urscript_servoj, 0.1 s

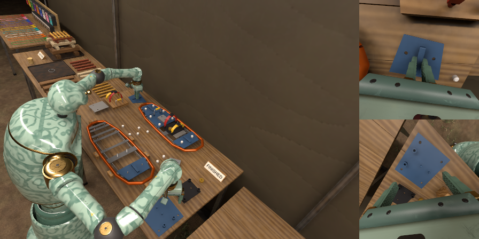R joints 102 66 -75 102 -134 129 96, 511 -372 934, 0 0 -100, -96 27 0, 110. L joints 108 60 -105 48 129 -99 31, 565 589 839, -1 1 -100, -22 98 1, 13. Torso joints 202. Base. Camera 283 -866 1829, 33 71 -62, 94 -33 12
servoj([1.7847, 1.1435, -1.3125, 1.7740, -2.3467, 2.2433, 1.6711]) # right
rq_move(0) # right
servoj([1.8894, 1.0430, -1.8365, 0.8392, 2.2595, -1.7265, 0.5338]) # left
rq_move(225) # left
set_torso([0.202])
set_base([0.000, 0.000, 0.0000])

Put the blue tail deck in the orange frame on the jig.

servoj([1.8914, 1.0432, -1.8351, 0.8367, 2.2606, -1.7310, 0.5334]) # left
rq_move(255) # left
set_base([0.000, 0.000, -0.0006])
